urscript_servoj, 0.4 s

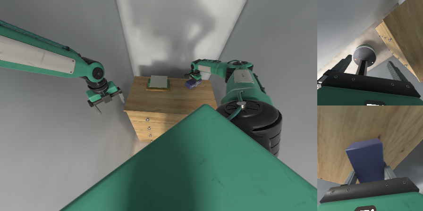R joints 54 66 -79 49 83 -62 -100, 529 -777 51, -1 -17 -99, 100 -7 0, 69. L joints 134 -7 -139 102 142 -43 64, 500 -47 317, 0 0 -100, 0 -100 0, 110. Torso joints 913. Camera 116 -50 744, 47 -35 -81, -60 -80 0
servoj([0.9428, 1.1573, -1.3753, 0.8624, 1.4514, -1.0742, -1.7465]) # right
rq_move(96) # right
servoj([2.3329, -0.1143, -2.4176, 1.7838, 2.4814, -0.7566, 1.1231]) # left
rq_move(0) # left
set_torso([0.913])

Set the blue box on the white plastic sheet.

servoj([1.0722, 1.2046, -1.3632, 1.0306, 1.3733, -1.2493, -1.5502]) # right
rq_move(98) # right
servoj([2.3300, -0.1131, -2.4186, 1.7806, 2.4811, -0.7580, 1.1205]) # left
